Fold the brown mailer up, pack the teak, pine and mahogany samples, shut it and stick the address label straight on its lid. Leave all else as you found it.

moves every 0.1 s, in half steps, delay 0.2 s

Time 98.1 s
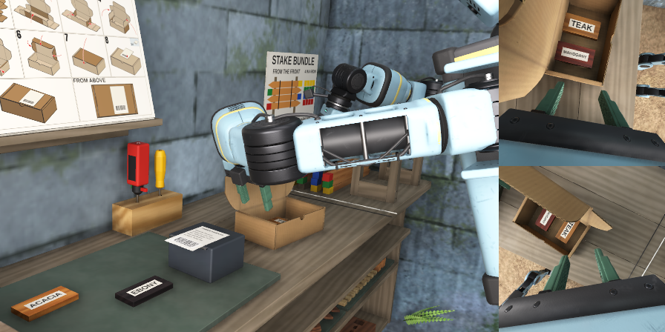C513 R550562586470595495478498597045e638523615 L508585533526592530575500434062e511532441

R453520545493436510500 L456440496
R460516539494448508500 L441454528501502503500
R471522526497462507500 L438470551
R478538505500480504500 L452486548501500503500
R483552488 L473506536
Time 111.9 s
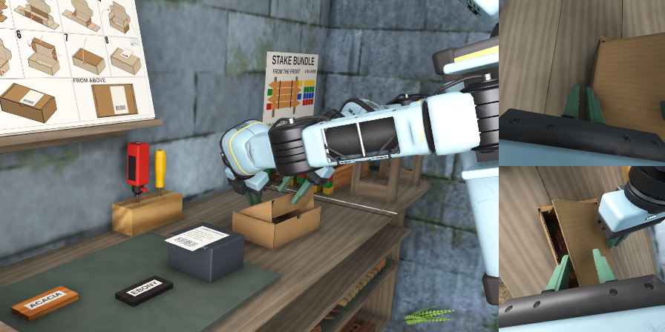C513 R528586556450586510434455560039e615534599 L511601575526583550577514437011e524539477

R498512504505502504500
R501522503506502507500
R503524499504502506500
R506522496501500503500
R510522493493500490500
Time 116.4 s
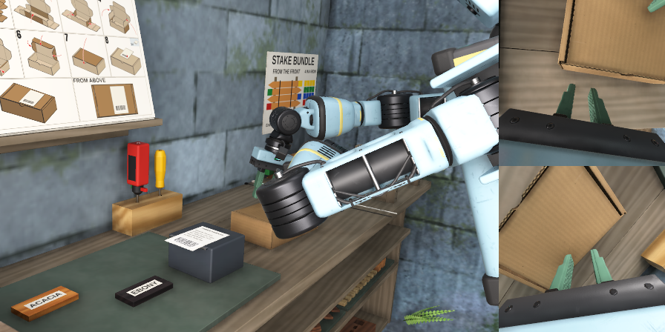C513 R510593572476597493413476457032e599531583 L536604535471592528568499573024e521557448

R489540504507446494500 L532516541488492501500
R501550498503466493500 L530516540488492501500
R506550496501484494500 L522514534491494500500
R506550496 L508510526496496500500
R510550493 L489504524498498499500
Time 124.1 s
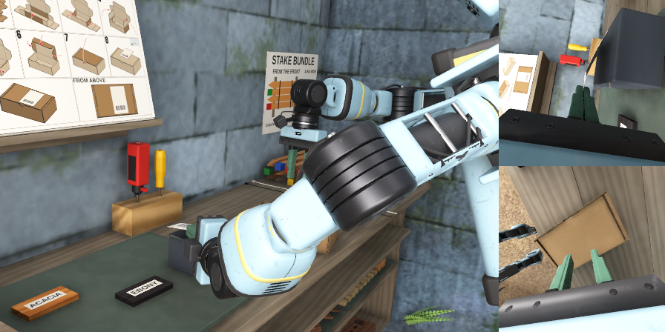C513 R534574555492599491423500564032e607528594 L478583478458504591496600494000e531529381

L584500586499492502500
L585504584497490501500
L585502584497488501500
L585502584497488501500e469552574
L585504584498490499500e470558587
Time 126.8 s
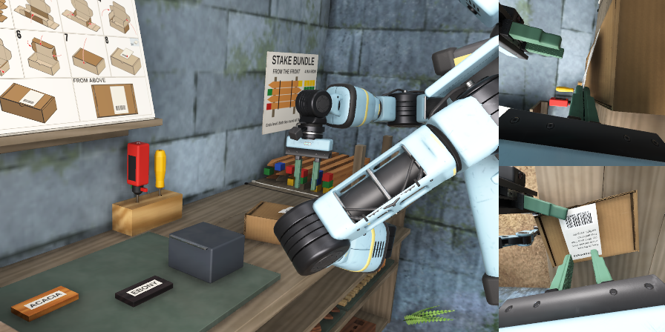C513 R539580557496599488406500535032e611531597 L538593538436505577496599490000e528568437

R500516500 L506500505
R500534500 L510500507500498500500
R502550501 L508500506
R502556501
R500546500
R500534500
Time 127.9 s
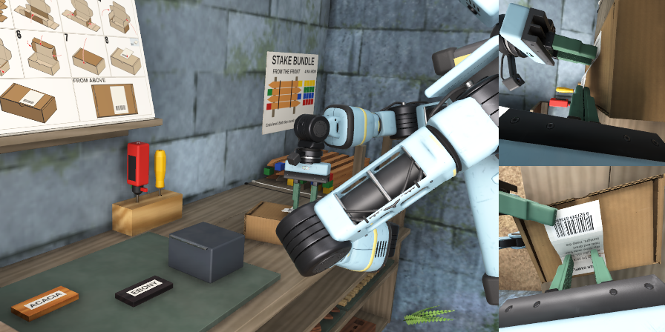C513 R540596557495599489406500535031e612539595 L540593539436505576496599490000e529569439

L498496499501500498510
L500490500
L502492496500500500500
L508496493
L515498482
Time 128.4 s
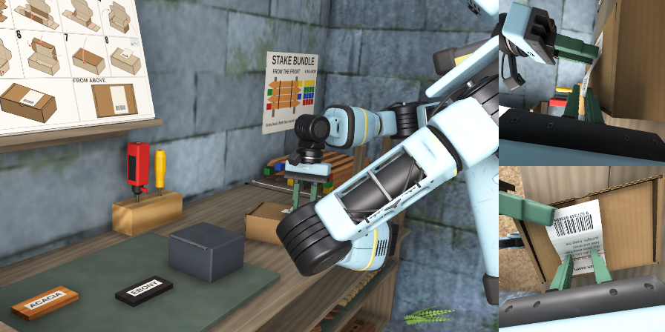C513 R540596557495599489406499535031e612539595 L540592539435505576497599490010e529569438

L520496476
L524494471496500498500
R500510500 L524490471494500495500e499500488
R498496495 L520490476494500495500e497498492
R495484487 L515492482494500495500e498498495
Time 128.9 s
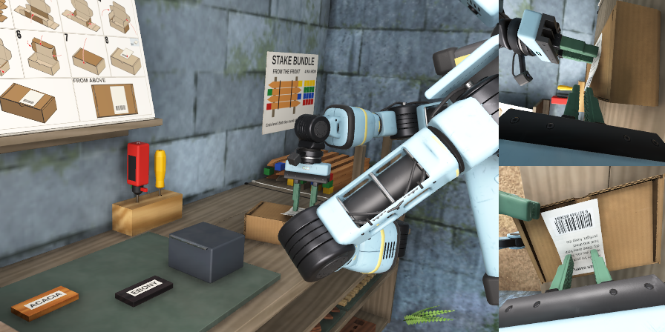C513 R540596557495599489406499535031e612539595 L545591533435507576498599488010e530570435

R486482463 L508494493
R482494448 L503496497
R485512460
R493522481e491504487
R499520497
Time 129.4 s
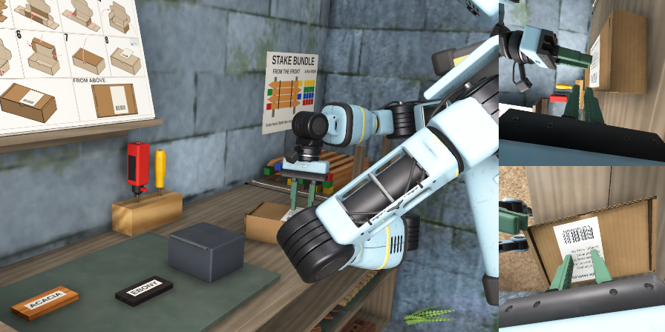C513 R537594549496599488406500535032e607539590 L548589530436512576501599485010e529570434

R500508500
R498494495
R495482487
R487480466
R482494448 L500500500
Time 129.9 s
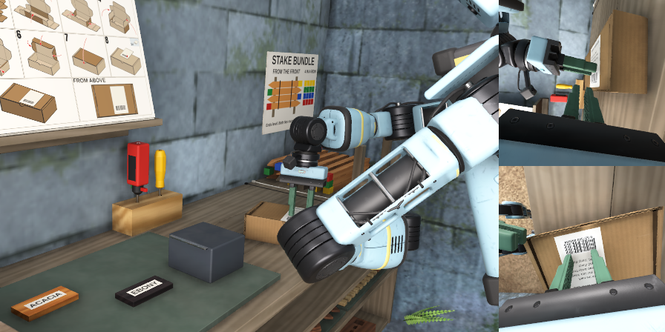C513 R536595547496599489406500535032e606538589 L548589530436512576501599485010e529570434

R486512459
R493522481
R499522497
hold
R500494500
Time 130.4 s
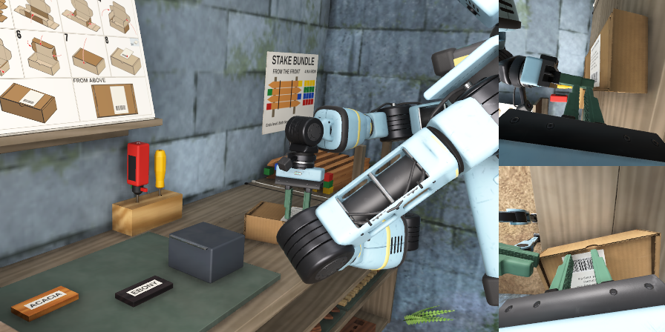C513 R533596539496599488406500535032e602539583 L548589530436512576501599485010e529570434

R500482500
R499480502
hold
hold
hold
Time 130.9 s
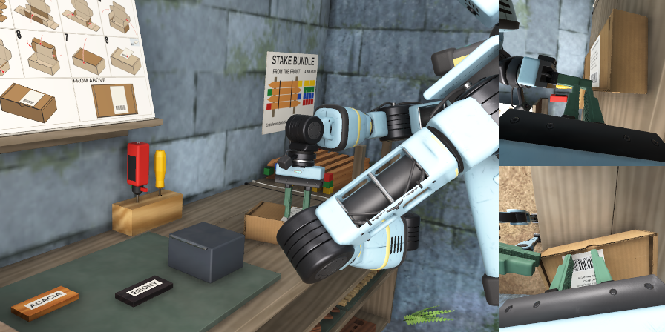C513 R533594539496599488406500535032e602539584 L548589530436512576501599485010e529570434

R503472503500500500540 L496488485500500500540
R507440508500500500540 L491478465
R520414520500500500539e512454532 L485474445
R535410533500500500500e525452546 L482478433
R555422553e545464562 L481480426
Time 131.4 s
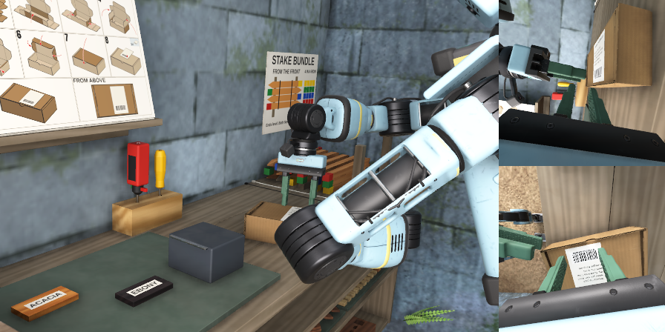C513 R534585540496599488406500535063e602536585 L547586525436512576501599485031e528568430

R573446568e563478570 L482486428
R580454576 L485490445
R577458572 L490494463
R562470557 L496498480
R543480537
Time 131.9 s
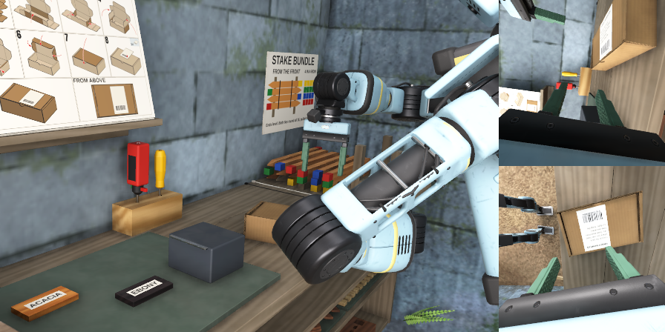C513 R553567558495599489406499535080e620526605 L542582507436512576501599485050e526558409

R520492518
hold
hold
hold
R500500500
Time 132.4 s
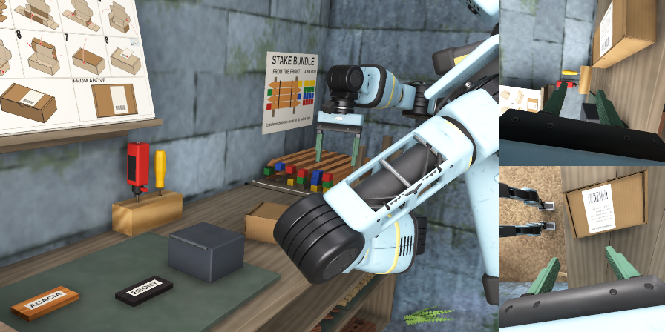C513 R559564563495599489406500535080e625525609 L542582506436512576501599485050e526558409

hold
hold
hold
hold
hold
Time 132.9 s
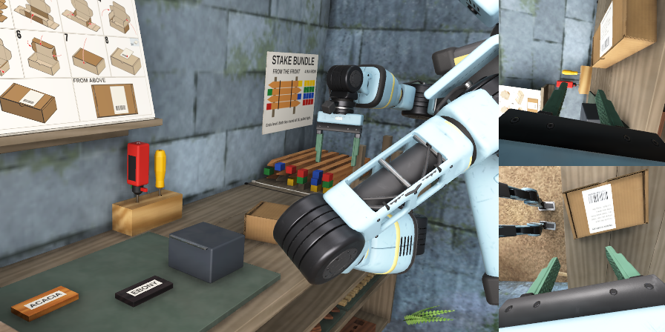C513 R559564563495599489406500535080e625525609 L542582506436512576501599485050e526558409

hold
hold
hold
hold
hold
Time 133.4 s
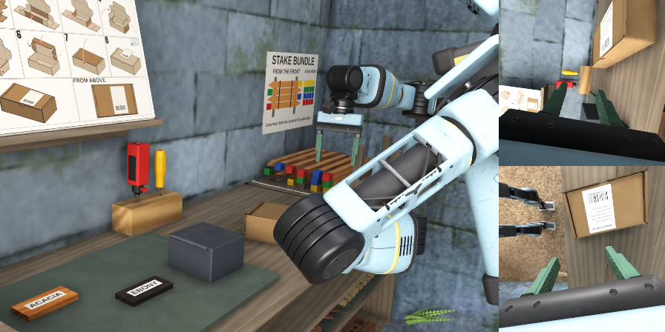C513 R559564563495599489406500535080e625525609 L542582506436512576501599485050e526558409

done
